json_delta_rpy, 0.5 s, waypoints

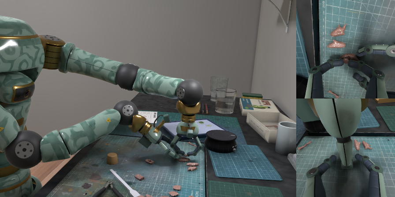R 522 143 764, 76 28 -59, 35 -94 0, 33, tips 0 -22 96, 0 22 97. L 545 147 756, 2 -7 -100, -94 -34 1, 6, tips 0 9 84, 0 -8 85. Camera 746 -514 1081, -42 88 -24, 90 43 2

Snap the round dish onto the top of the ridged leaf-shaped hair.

{"right": {"position": {"x": 3.7, "y": -0.2, "z": -7.6}, "thumb": {"thumb_x": 0.0, "thumb_y": 0.3, "thumb_z": -0.1}, "index": {"index_x": 0.0, "index_y": -0.1, "index_z": 0.0}}, "left": {"position": {"x": -0.1, "y": 0.2, "z": -0.1}, "grip": 0.00, "thumb": {"thumb_x": 0.0, "thumb_y": -1.0, "thumb_z": 0.0}, "index": {"index_x": 0.0, "index_y": 4.0, "index_z": -3.0}}}
